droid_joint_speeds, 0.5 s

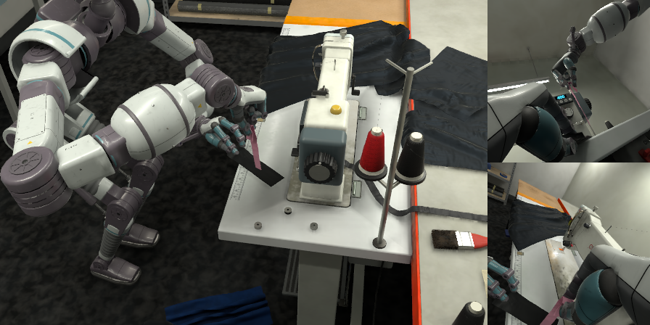R joints 128 66 -83 120 99 -55 -5, 661 -168 958, 5 8 -100, 51 86 10, 0, tips 21 43 154, 25 64 155, 9 56 79. L joints 54 41 -68 127 -83 -43 105, 573 -67 772, 81 -50 -31, -26 17 -95, 8, tips 21 -47 153, 30 -64 155, 6 -87 154. Torso joints 288. Base. Camera 1013 -1305 1881, -24 71 -66, 96 28 -5

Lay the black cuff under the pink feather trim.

[0.00, 0.00, 0.00, 0.00, 0.00, 0.00, 0.00, 1.00, 0.000, 0.000, 0.000, 0.000, 0.000, 0.000, 0.000, 0.000, 0.000, 0.03, 0.01, -0.01, 0.04, 0.07, -0.01, -0.05, 1.00, 0.000, 0.000, 0.000, 0.000, 0.000, 0.000, 0.000, 0.000, 0.000, 0.000, 0.000, 0.000, 0.000]
